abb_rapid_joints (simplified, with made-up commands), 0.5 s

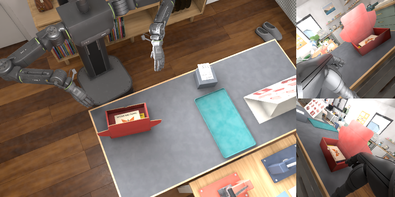R joints 86 82 -79 135 72 -54 46, 445 -220 161, 9 21 -97, 95 28 15, 80, tips 12 -8 104, 18 85 106, 4 86 106, -10 87 102, -23 85 87. L joints 126 79 -122 134 73 -48 48, 449 219 162, 8 -20 -98, -95 28 -13, 81, tips 13 10 103, 18 -89 104, 4 -90 106, -11 -90 102, -24 -88 85. Torso joints 689. Base. Camera 1031 -222 1440, -30 21 -93, 53 85 3
T_ROB_R: MoveAbsJ [85.6,82.0,-79.1,134.8,71.6,-53.6,45.9], v10, fine, tool0;
T_ROB_R: g_MoveTo 80.2;
T_ROB_R: Set_thumb [12.4,-7.6,104.2];
T_ROB_R: Set_index [18.0,84.8,105.7];
T_ROB_R: Set_middle [3.7,85.7,105.7];
T_ROB_R: Set_ring [-10.3,86.5,102.2];
T_ROB_R: Set_little [-23.2,85.3,87.2];
T_ROB_L: MoveAbsJ [126.0,79.3,-121.6,133.6,73.3,-48.1,48.3], v10, fine, tool0;
T_ROB_L: g_MoveTo 80.6;
T_ROB_L: Set_thumb [13.1,10.4,103.1];
T_ROB_L: Set_index [17.5,-89.4,104.1];
T_ROB_L: Set_middle [3.9,-89.9,105.5];
T_ROB_L: Set_ring [-10.5,-90.0,102.2];
T_ROB_L: Set_little [-24.1,-88.4,85.2];
Set_torso [688.6];
Set_base [0.0,0.0,0.0];

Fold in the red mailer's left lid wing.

T_ROB_R: MoveAbsJ [76.6,66.0,-82.5,125.4,42.6,-56.3,73.1], v200, fine, tool0;
T_ROB_R: g_MoveTo 80.6;
T_ROB_R: Set_thumb [12.4,-10.1,103.3];
T_ROB_R: Set_index [18.0,89.1,103.9];
T_ROB_R: Set_middle [2.9,89.4,104.6];
T_ROB_R: Set_ring [-10.3,90.0,102.2];
T_ROB_R: Set_little [-24.0,87.9,85.4];
T_ROB_L: MoveAbsJ [113.4,62.9,-120.1,114.1,67.1,-25.6,50.4], v200, fine, tool0;
T_ROB_L: Set_thumb [13.0,10.5,103.1];
T_ROB_L: Set_index [17.5,-89.7,104.4];
T_ROB_L: Set_middle [3.8,-90.5,105.2];
T_ROB_L: Set_ring [-10.6,-89.8,102.0];
T_ROB_L: Set_little [-23.4,-88.8,85.8];
Set_base [0.0,-0.1,0.0];
